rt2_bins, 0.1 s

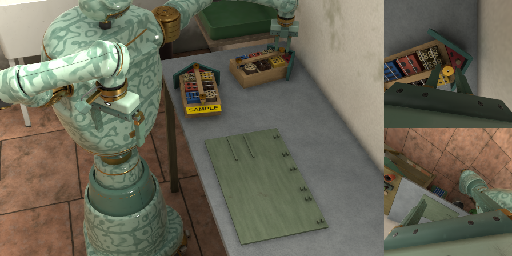R 440 -261 455, -1 0 -100, -96 -26 1, 110. L 201 758 103, 0 0 -100, 82 57 0, 35. Base. Camera 1196 -760 1262, -53 52 -67, 71 70 -2

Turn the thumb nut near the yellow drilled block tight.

0 128 128 128 128 128 128 0 128 128 128 127 128 169 175 128 128 128
